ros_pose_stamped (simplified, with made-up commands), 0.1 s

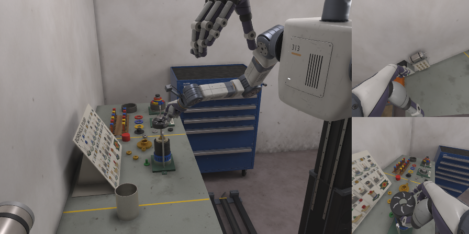R 391 -533 1032, 49 -12 -86, -24 -97 0, 41, tips 15 10 124, 15 87 126, 6 45 63, -10 42 56, -22 41 51. L 530 190 1496, 0 0 -100, -100 0 0, 96, tips 15 12 123, 21 -106 124, 4 -106 125, -13 -107 122, -28 -104 102. Base. Camera 823 665 1589, -35 -85 -39, -92 38 -1
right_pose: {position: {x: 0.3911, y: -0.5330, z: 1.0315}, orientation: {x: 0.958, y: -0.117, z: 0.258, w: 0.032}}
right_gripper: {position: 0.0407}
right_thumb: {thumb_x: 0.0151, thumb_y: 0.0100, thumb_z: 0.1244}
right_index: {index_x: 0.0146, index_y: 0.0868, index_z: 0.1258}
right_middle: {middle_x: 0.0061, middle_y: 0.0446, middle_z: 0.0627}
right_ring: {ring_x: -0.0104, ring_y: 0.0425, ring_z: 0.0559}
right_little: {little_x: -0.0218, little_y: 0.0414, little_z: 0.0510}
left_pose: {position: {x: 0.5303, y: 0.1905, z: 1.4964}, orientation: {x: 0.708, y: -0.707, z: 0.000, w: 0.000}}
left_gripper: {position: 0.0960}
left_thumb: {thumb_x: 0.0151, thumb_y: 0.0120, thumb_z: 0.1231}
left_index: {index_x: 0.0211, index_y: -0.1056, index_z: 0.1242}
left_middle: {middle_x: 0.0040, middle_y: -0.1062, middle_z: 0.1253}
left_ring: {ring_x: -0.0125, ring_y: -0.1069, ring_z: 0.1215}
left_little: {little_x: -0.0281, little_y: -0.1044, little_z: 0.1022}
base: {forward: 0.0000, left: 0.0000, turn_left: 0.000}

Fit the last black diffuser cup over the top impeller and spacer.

right_pose: {position: {x: 0.3890, y: -0.5391, z: 1.0035}, orientation: {x: 0.957, y: -0.127, z: 0.257, w: 0.034}}
right_gripper: {position: 0.0255}
right_thumb: {thumb_x: 0.0162, thumb_y: 0.0262, thumb_z: 0.1227}
right_index: {index_x: 0.0159, index_y: 0.0708, index_z: 0.1250}
right_ring: {ring_x: -0.0106, ring_y: 0.0427, ring_z: 0.0555}
right_little: {little_x: -0.0213, little_y: 0.0410, little_z: 0.0511}
left_pose: {position: {x: 0.5305, y: 0.1909, z: 1.4962}, orientation: {x: 0.708, y: -0.706, z: 0.001, w: 0.001}}
base: {forward: 0.0000, left: -0.0001, turn_left: 0.000}
